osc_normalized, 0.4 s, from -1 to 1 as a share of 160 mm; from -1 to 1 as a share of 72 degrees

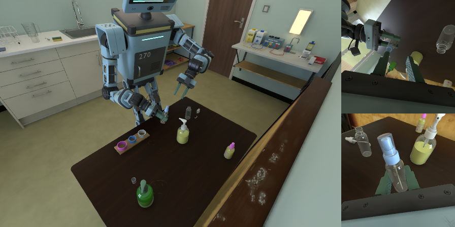R 513 -181 890, 73 52 -44, 67 -67 32, 30. L 488 -61 996, 13 -69 -71, 70 57 -43, 40. Base. Camera 1074 -636 1545, -57 50 -65, 63 77 4

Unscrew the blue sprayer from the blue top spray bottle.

[0.032, 0.042, -0.002, -0.099, -0.007, 0.024, 0.62, 0.034, -0.061, -0.059, 0.071, -0.413, -0.416, 0.27, 0.000, 0.000, 0.000]
